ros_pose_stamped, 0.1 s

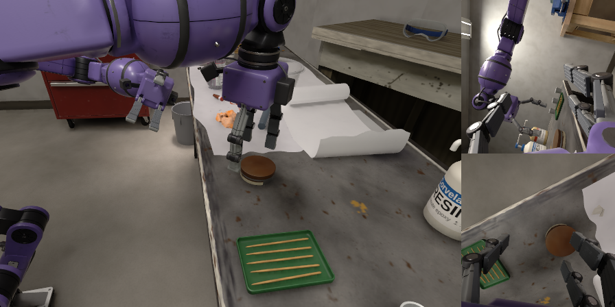R 780 -172 877, -1 0 -100, 61 79 -1, 96. L 594 16 896, -1 -98 18, -42 -16 -89, 94. Camera 657 -597 1169, 17 81 -56, 98 -17 5
right_pose: {position: {x: 0.7801, y: -0.1722, z: 0.8772}, orientation: {x: -0.323, y: -0.946, z: 0.002, w: 0.005}}
right_gripper: {position: 0.0959}
left_pose: {position: {x: 0.5935, y: 0.0162, z: 0.8963}, orientation: {x: 0.135, y: -0.628, z: 0.748, w: 0.168}}
left_gripper: {position: 0.0940}

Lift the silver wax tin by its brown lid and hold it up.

right_pose: {position: {x: 0.8062, y: -0.1444, z: 0.8522}, orientation: {x: -0.364, y: -0.931, z: 0.000, w: 0.001}}
left_pose: {position: {x: 0.5900, y: -0.0068, z: 0.8883}, orientation: {x: 0.128, y: -0.525, z: 0.815, w: 0.208}}
